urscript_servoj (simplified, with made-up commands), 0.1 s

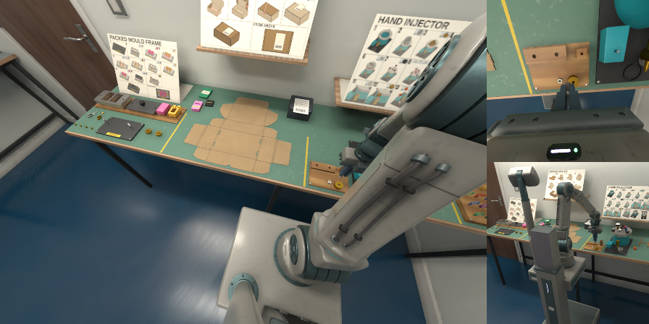R joints -9 11 -34 133 9 39 -32, 377 -131 84, 0 0 -100, 0 -100 0, 5. Torso joints 464. Base. Camera -11 168 635, 51 14 -85, 26 -97 0
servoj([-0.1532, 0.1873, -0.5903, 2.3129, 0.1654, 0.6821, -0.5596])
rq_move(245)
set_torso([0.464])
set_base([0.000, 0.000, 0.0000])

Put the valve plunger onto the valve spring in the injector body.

servoj([-0.0312, 0.2499, -0.6028, 2.1905, 0.2018, 0.7551, -0.7063])
rq_move(255)
set_base([0.000, 0.000, -0.0001])
